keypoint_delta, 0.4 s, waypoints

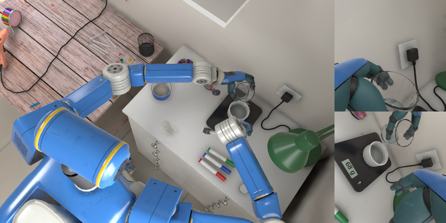R 291 1125 296, 17 91 -39, 58 23 78, 96, tips 15 -12 123, 21 106 124, 4 106 125. L 335 1162 519, 50 79 -37, -81 28 -51, 65, tips 16 -7 124, 21 -87 125, 5 -89 125. Camera 2164, 2 94 35, 100 -2 0

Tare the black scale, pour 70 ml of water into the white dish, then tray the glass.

R500500500i500500500 L486495514512480484488497473t503451486i499533494m500521496
